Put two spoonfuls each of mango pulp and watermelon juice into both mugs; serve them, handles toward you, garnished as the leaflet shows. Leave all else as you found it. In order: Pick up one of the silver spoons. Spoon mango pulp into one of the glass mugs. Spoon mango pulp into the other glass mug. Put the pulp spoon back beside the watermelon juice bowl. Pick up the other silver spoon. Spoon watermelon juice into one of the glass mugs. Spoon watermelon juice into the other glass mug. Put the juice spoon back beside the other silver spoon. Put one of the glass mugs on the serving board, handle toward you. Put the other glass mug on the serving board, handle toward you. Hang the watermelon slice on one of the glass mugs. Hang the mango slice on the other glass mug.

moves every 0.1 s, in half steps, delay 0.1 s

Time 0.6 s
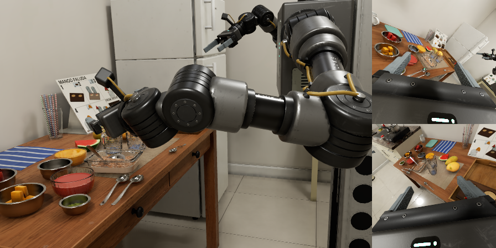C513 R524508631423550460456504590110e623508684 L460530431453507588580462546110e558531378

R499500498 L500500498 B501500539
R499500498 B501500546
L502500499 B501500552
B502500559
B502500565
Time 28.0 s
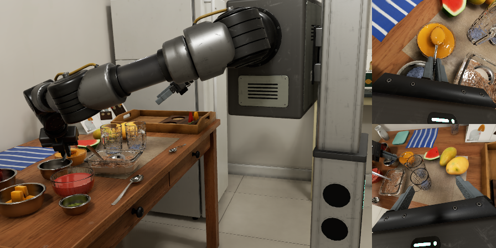C513 R467554597420560497496500600104e571509641 L391587534490575566599501514007e437526441

hold
hold
L500500498
hold
hold
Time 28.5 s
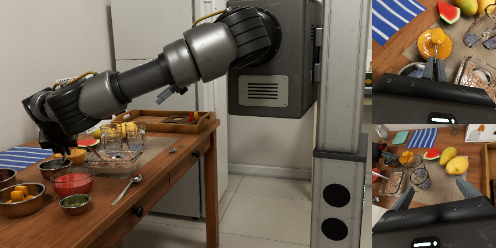C513 R467554598420560497496500600104e571509641 L391586535489568573599501514007e438529436

hold
hold
hold
hold
hold
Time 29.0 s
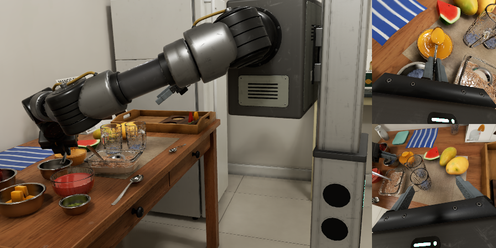C513 R467554598420560497496500600104e571509641 L391586534489568573599501514008e438529436

hold
hold
hold
hold
hold
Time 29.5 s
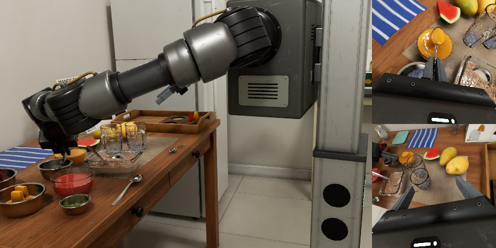C513 R467554598420560497496500600104e571509641 L391586534489568573599501514007e438529436

hold
L500480500
L500458500
L502430500498500500500
L509418504
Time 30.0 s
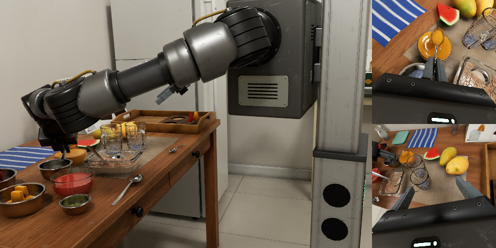C513 R467554598420560497496500600104e571509641 L391582534489568573599501514007e437527435

L529414517498496500500
L553430529498494500500
L575458540498490500500
L586482547498490500500
L593500548500488498500
